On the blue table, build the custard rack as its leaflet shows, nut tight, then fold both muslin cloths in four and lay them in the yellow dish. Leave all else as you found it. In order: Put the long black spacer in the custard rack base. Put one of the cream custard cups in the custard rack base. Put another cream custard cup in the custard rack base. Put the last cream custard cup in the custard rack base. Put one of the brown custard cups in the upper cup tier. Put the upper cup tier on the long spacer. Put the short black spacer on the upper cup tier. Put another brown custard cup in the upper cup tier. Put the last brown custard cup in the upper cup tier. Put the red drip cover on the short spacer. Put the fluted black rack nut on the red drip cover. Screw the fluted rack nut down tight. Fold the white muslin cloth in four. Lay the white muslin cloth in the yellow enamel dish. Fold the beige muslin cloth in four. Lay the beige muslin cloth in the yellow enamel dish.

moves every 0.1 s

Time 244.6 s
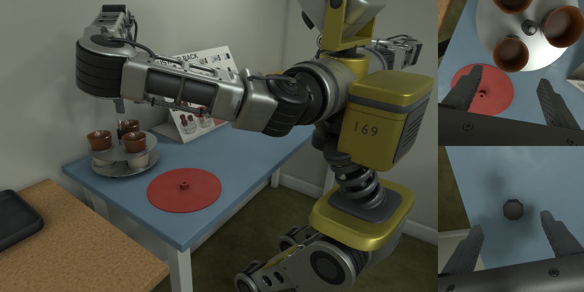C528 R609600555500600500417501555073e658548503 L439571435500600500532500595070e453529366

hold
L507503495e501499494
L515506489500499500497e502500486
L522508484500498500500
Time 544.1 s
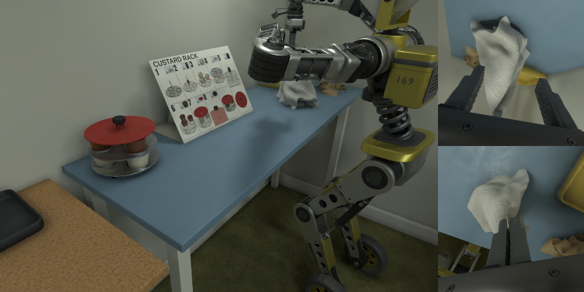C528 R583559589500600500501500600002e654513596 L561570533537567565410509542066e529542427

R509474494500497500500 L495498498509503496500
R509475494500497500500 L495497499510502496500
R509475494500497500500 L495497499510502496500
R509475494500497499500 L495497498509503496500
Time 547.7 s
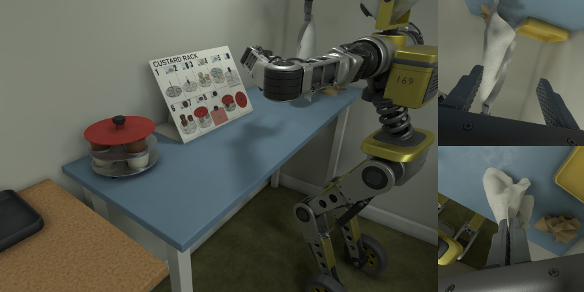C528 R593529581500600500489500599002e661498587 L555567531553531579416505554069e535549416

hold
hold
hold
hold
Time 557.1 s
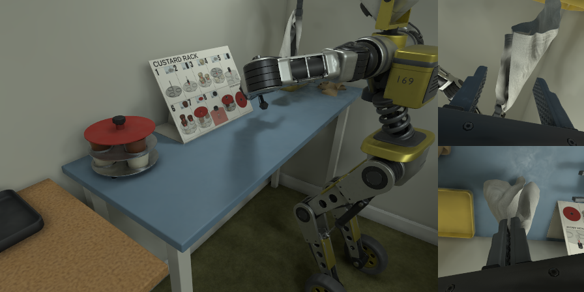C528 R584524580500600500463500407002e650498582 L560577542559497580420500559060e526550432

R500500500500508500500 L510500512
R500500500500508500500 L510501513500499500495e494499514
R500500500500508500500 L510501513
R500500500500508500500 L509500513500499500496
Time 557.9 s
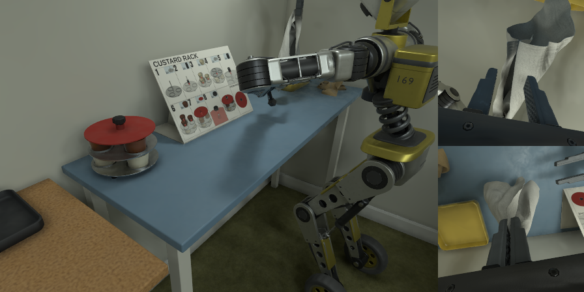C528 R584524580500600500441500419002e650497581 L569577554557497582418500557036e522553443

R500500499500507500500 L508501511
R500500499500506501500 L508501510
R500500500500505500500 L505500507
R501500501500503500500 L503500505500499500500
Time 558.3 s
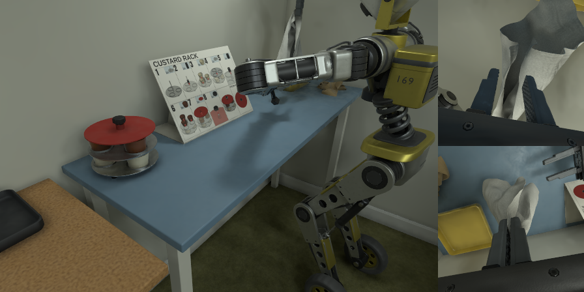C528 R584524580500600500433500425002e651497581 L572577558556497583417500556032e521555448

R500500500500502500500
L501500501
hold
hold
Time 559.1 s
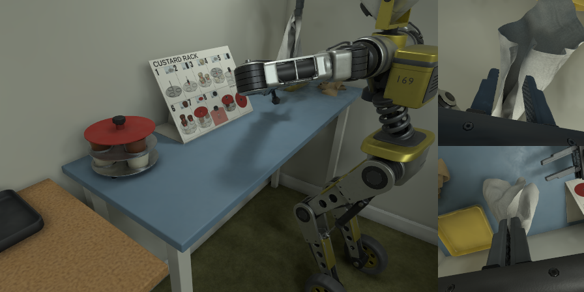C528 R584524580500600500432500427002e651497581 L573577559555497583417500555032e521556448

hold
hold
hold
hold
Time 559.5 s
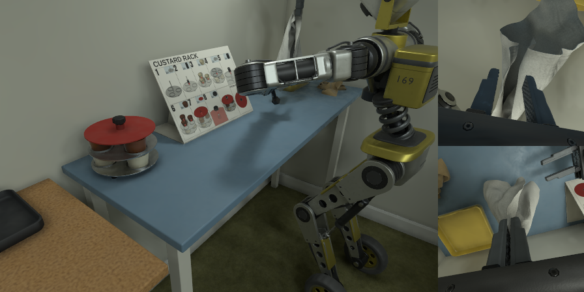C528 R584524580500600500432500427002e651497581 L573577559555497583417500555032e521556448

hold
hold
hold
hold
L503500503500500500497
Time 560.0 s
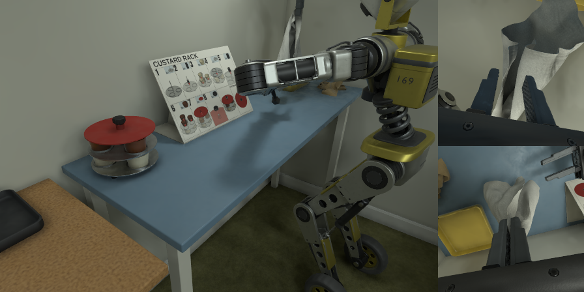C528 R584524580500600500432500427002e651497581 L573577559555497583417500555032e521556448

L506500507
L509500510499500501500
L510500512
L512500513499499501500
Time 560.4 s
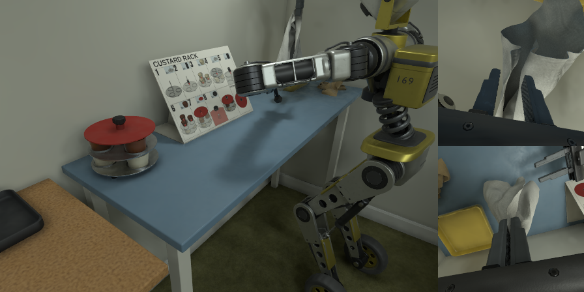C528 R584524580500600500432500427002e651497581 L576577563555498583417500555029e521558453

L511501514
L511500513499499500497e502517512
L510500514e503519512
L510500514e503517514
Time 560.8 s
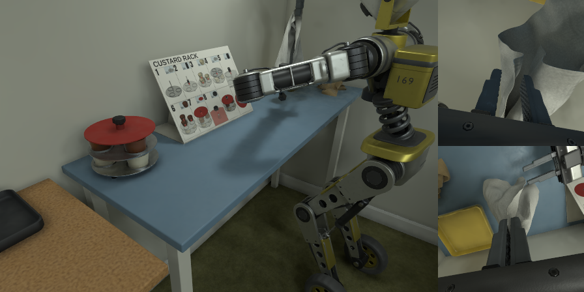C528 R584524580500600500432500427002e651497581 L581577568554499584416500554026e522565458

L509500514500500501500e503514514
L508500513
L507500511
L505500508
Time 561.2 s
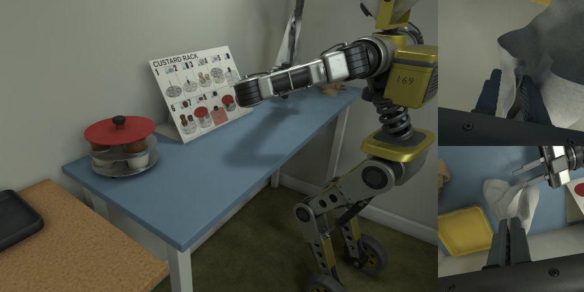C528 R584524580500600500432500427002e651497581 L585577575554500584416500554026e523570464

L504500505
L502500503
hold
hold
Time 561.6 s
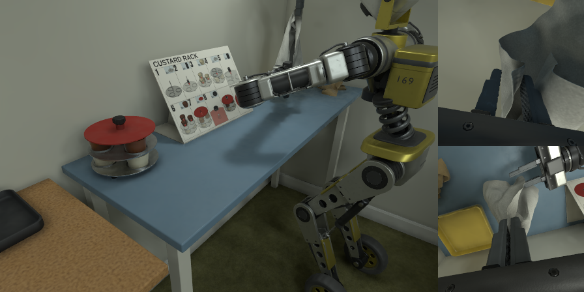C528 R584524580500600500432500427002e651497581 L586577576554500584416500554026e523572466

hold
hold
hold
hold
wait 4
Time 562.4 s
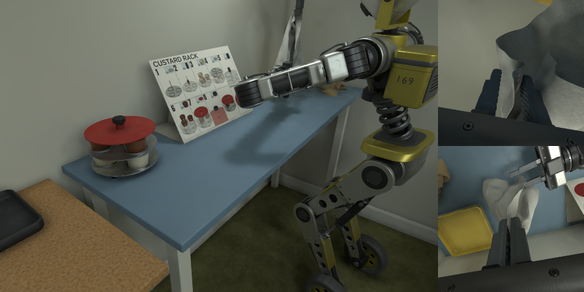C528 R584524580500600500432500427002e651497581 L586577576554500584416500554026e523571466

L500500500500500500475
hold
hold
hold
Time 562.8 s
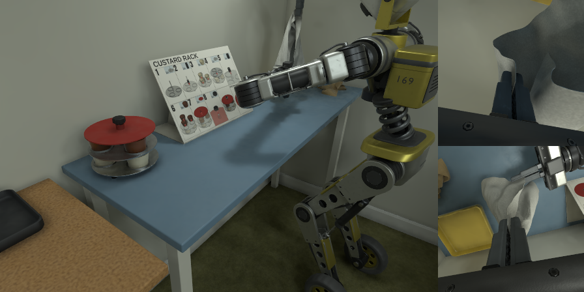C528 R584524580500600500432500427002e651497581 L586577576554500584416500554002e523571466

hold
hold
hold
hold
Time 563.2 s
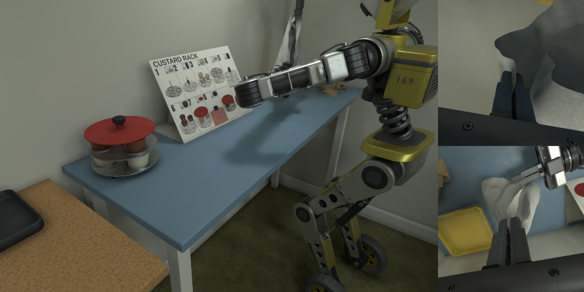C528 R584524580500600500432500427002e651497581 L586577576554500584416500554002e523571466

hold
hold
hold
hold
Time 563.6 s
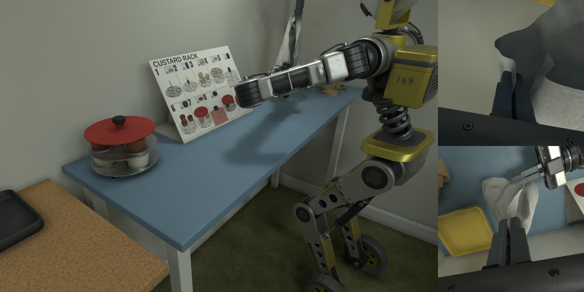C528 R584524580500600500432500427002e651497581 L586577576554500584416500554002e523571466

hold
hold
hold
hold
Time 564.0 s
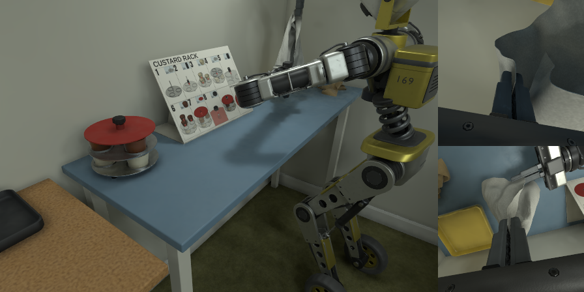C528 R584524580500600500432500427002e651497581 L586577576554500584416500554002e523571466

hold
hold
hold
hold
hold
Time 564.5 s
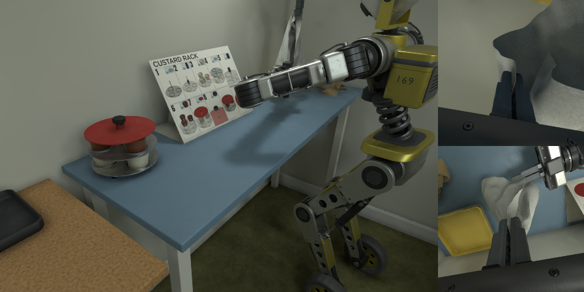C528 R584524580500600500432500427002e651497581 L586577576554500584416500554002e523571466

hold
hold
hold
hold
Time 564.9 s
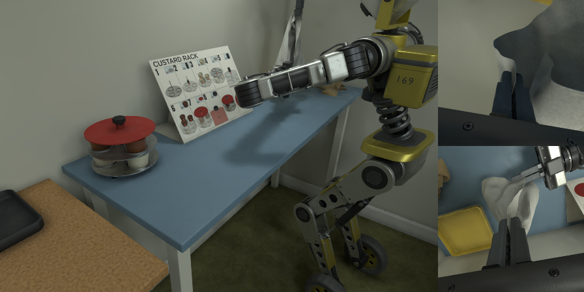C528 R584524580500600500432500427002e651497581 L586577576554500584416500554002e523571466

hold
hold
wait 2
R501503500498503500500 L498498497498500501500
R501505500496506501500 L495495494496500503500
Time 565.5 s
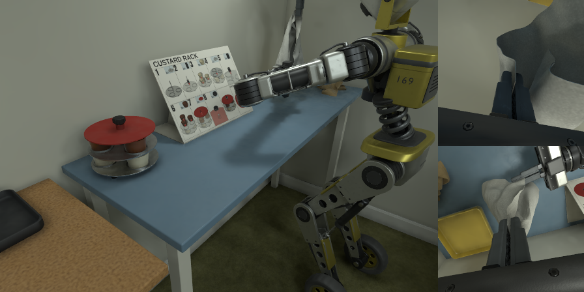C528 R584525580500600498430498429002e651497582 L585577575554502584416500554002e523570466

R502508501494508502500e508502506 L494492491494501504500
R502509501493509502500e509503508 L493491490492501505500
R502509501492510502500 L492490489492500505500
R502510501492511502500 L491490489492500505500
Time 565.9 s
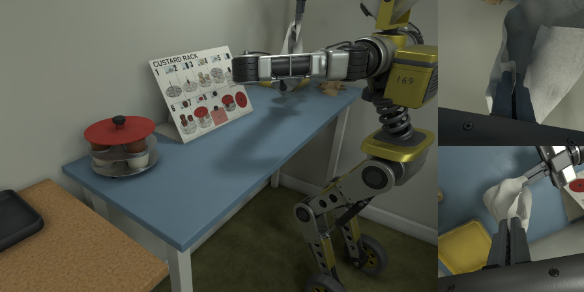C528 R585529580496599487421489440002e655499585 L582573571554515583416500555002e520553463

R502510500492511501500 L491490489492501505500
R502510501493511501500 L492489489492501505500
R502509501493511502500 L492489489492500505500
R502509501492510502500 L492490489492500506500
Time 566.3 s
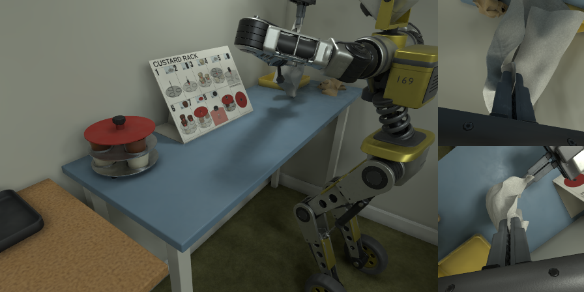C528 R586533581490597477412481456002e659502590 L578568566553529580417500555002e522529460

R502509501492510502500 L492490489492501506500
R501510501493511502500 L491490489492501506500
R501509501493511501500 L490489489492500505500e524457494
R502509501492510501500 L491489488492500505500e518474489
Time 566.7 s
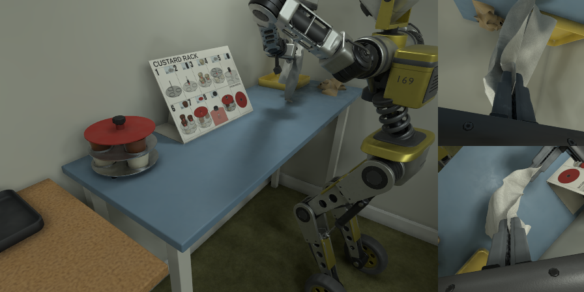C528 R587537581484594470408475471002e664505594 L575564561551541576417500556002e531508458

R501510501492510502500 L491489488492501505500e511487485
R501509501493511502500 L491489489492501505500e507493485
R500508500493511502500 L491489489491500505500e507492487
R500509500492510502500 L492489489491500505500e509491489
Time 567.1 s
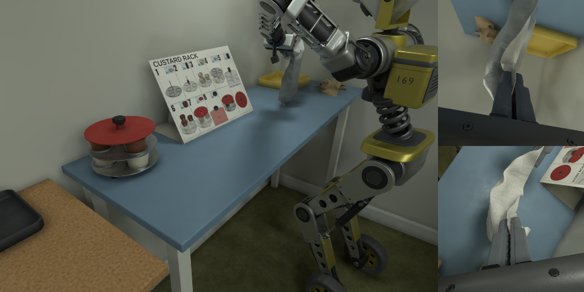C528 R587542581475589461405470492002e670509597 L570558555547556568418500557002e536503451

R500509500492510502500 L492489490492500506500e510490492
R499508499492511501500 L492488491491500506500e511488495
R498508498493511501500 L494487492491500506500e511488498
R498509498493510502500 L495487493492501506500e510489500
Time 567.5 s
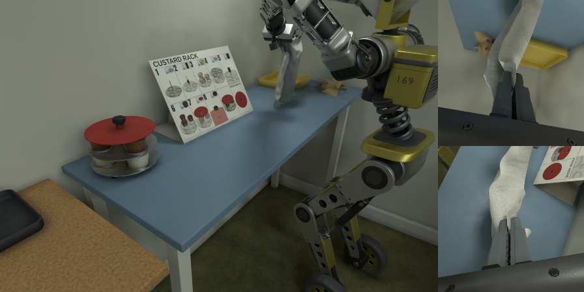C528 R586546581466583456406468511002e675512600 L567553552542568560418500557002e540498449

R498510497491508502500 L497488495492501505500e508491502
R498511496489506501500 L497488496492501505500e507492505
R496511494488505501500 L497487497492501506500e506493506
R495511492488505501500 L498486498492501506500e505494508
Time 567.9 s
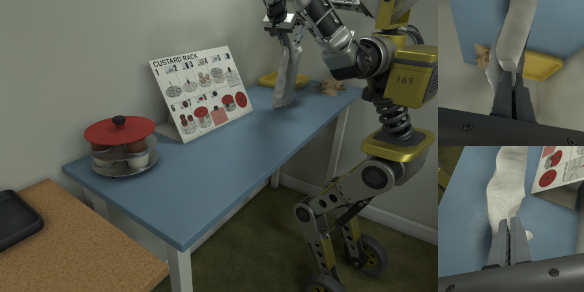C528 R585550579460574446408469525002e678517602 L565547550536578551419500558002e543495450

R495510491488506501500 L499486499492501506500e504494510
R494510491488506502500 L499487499492501506500e504495511
R493510491488505502500 L499486499492501506500e504495512
R493510490488505501500 L499486499491501506500e503496513
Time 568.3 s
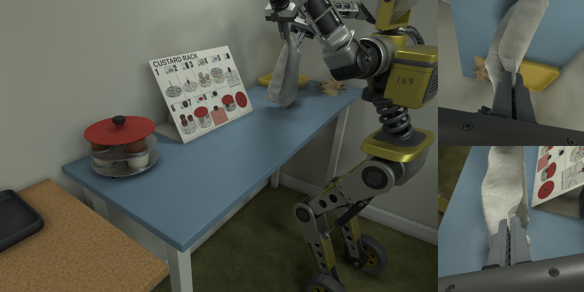C528 R582555574454562437412472538002e680523605 L565541549529587540420499559002e545492455

R493510490488506501500 L499486499491501506500e502496514
R493510490488506501500 L498486499492501506500e503496514
R493510491488505501500 L498485499492501506500e503497515
R493510491488505501500 L499485499492501506500e503498516
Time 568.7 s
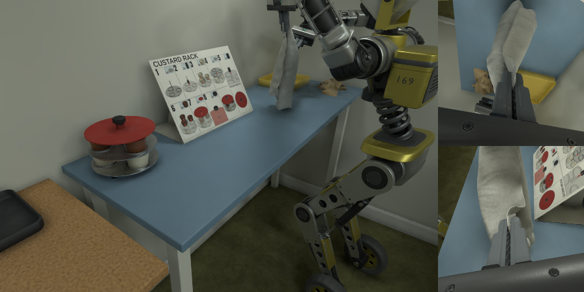C528 R579559570447549431416479550002e680529607 L564534549520594528420499560002e547491461

R493510491488506502500 L499486499492501506500e503498517
R493510491489506502500 L499485499492501506500e503498517
R493509491489505501500 L499485499492501506500e504498518
R493509491488505501500 L498485499492501506500e505498518
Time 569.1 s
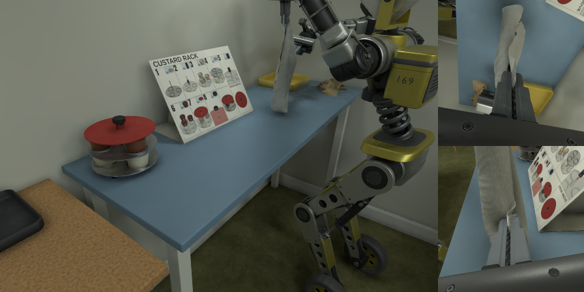C528 R576564566440536428421487559002e680536608 L564528548512598516421500561002e548490469

R493510491488505501500 L498485499492501506500
R494510492488505501500 L498485499492501506500
R494509492489505501500 L499486499493501505500
R495509494491505501500 L499488499494500504500
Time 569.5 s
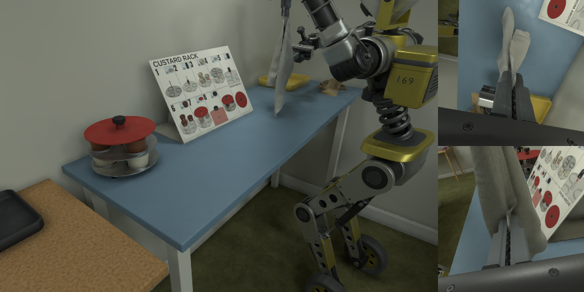C528 R573567562434521428426497567002e680545609 L563522548503600504422500562002e553488476

R496508495494503500500 L498490498495500503500
R498508498496502499500 L499491499497501503500
R499508499
L500494499
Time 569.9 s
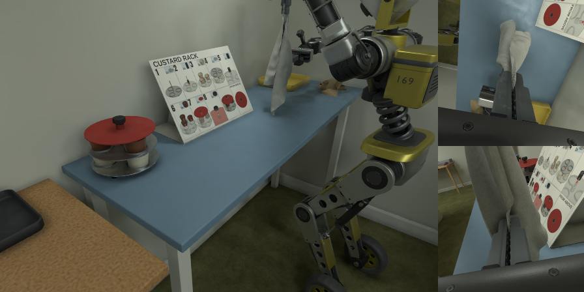C528 R571568561432515428427500569002e680550609 L563521548500600499422500563002e556487479

hold
hold
hold
hold
hold
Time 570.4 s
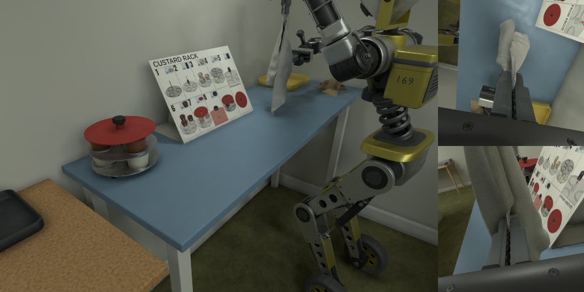C528 R571568561432515428427500569002e680550609 L563521548500600499422500563002e556487479

hold
hold
hold
R501503501
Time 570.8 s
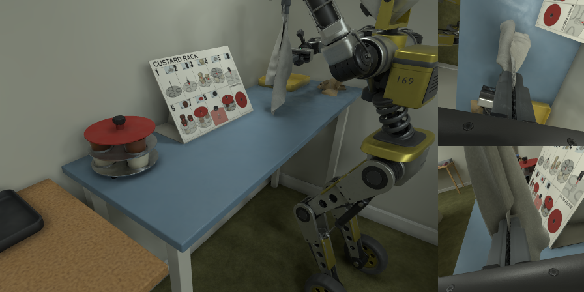C528 R571568561432515428427500569002e680550609 L563521548500600499422500563002e556487479

R500501501502500498522
R500502501
R500502501501500499500
hold
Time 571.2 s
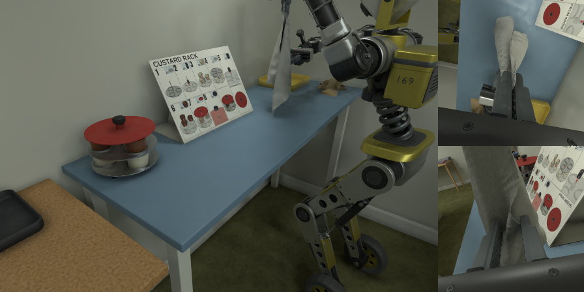C528 R571568561432517429428500569024e680549609 L563519547500600500422500563002e556486479

hold
hold
hold
R504501504499500501503e504501500
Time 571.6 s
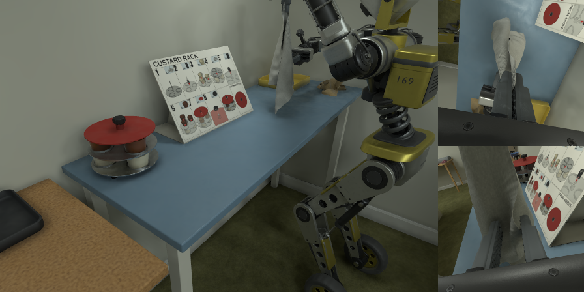C528 R571568561432517428427500569024e680549609 L563519547500600500422500563002e556486479

R509502509498499502507e510502500
R512503514497499503500e511509499
R513505517497498503503e513512499
R513509516497498504500e511513499
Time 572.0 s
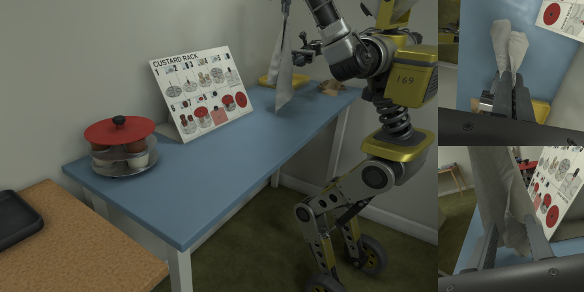C528 R577570568433511426426500567034e684552609 L563519547500600500422500563002e556486479

R511513513496498504500 Le501500501
R509517510496497503500
R506520507497497503500
R504520504497498502500
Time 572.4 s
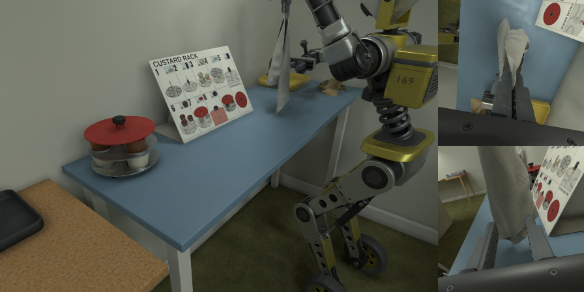C528 R580577571435504424424500565034e686558608 L563519547500600500422500563002e556486479

R503517503497498502500
R502513502498498502500
R501509502
R501504501
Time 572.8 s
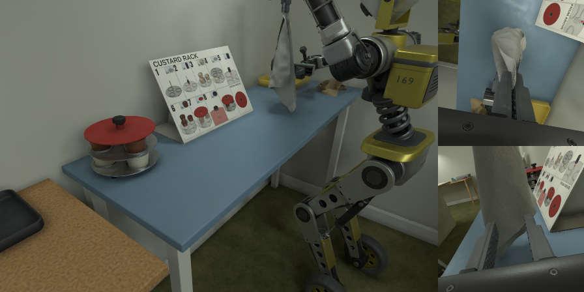C528 R581583573437500422422500563034e685563608 L563519547500600500422500563002e556486479

R501501500500500500500
hold
hold
hold
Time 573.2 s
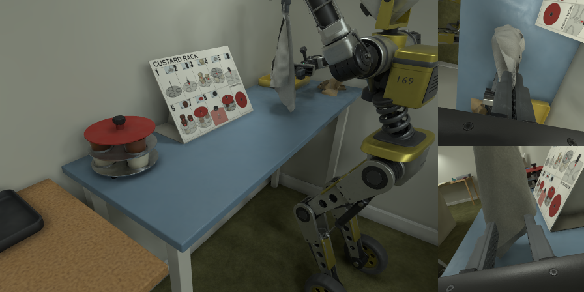C528 R582583573437500422422500563034e685563608 L563519547500600500422500563002e556486479

hold
hold
hold
hold
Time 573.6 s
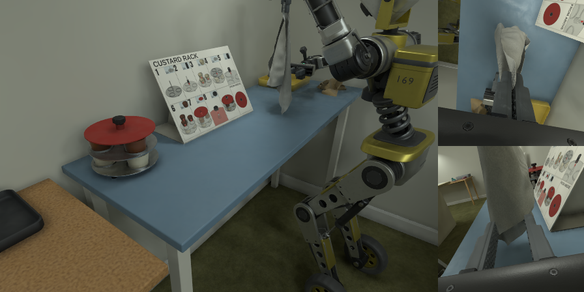C528 R582583573437500422422500563034e685563607 L563519547500600500422500563002e556486479

hold
hold
hold
hold
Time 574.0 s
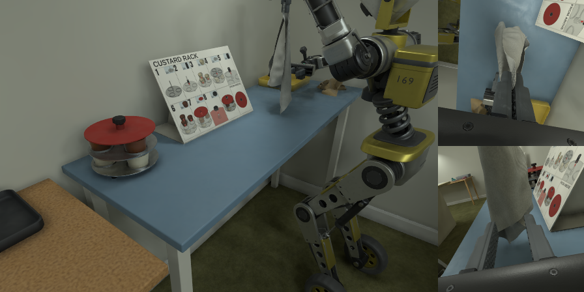C528 R582583573437500422422500563034e685563607 L563519547500600500422500563002e556486479

hold
hold
hold
hold
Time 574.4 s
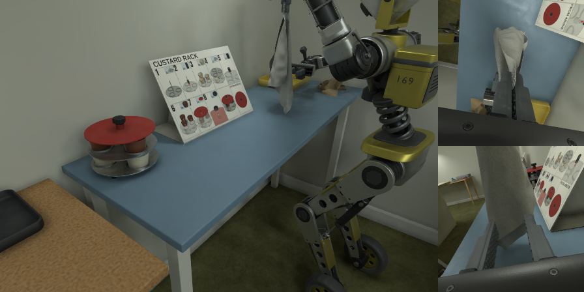C528 R582583573437500422422500563034e685563607 L563519547500600500422500563002e556486479

hold
hold
hold
hold
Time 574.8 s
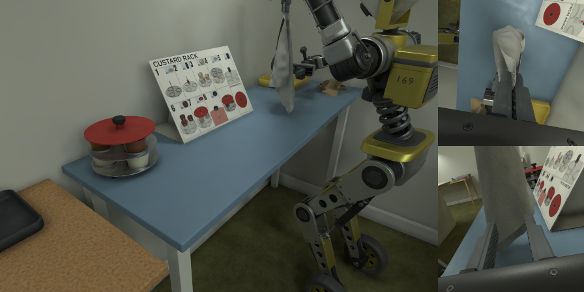C528 R582583573437500422422500563034e685563607 L563519547500600500422500563002e556486479

hold
hold
hold
hold
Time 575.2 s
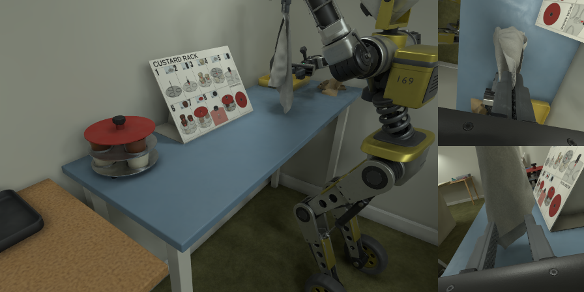C528 R582583573437500422422500563034e685563607 L563519547500600500422500563002e556486479

hold
hold
hold
hold
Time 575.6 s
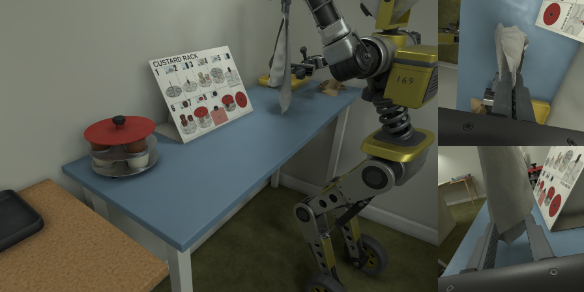C528 R582583573437500422422500563034e685563607 L563519547500600500422500563002e556486479

hold
hold
hold
hold
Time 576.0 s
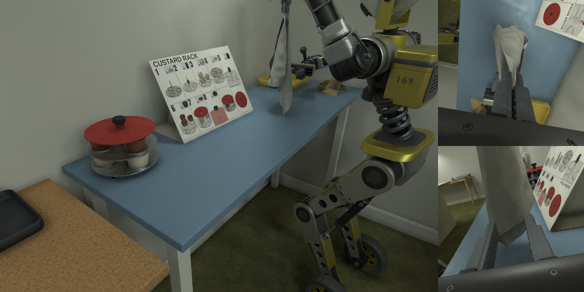C528 R582583573437500422422500563034e685563607 L563519547500600500422500563002e556486479

hold
hold
hold
hold
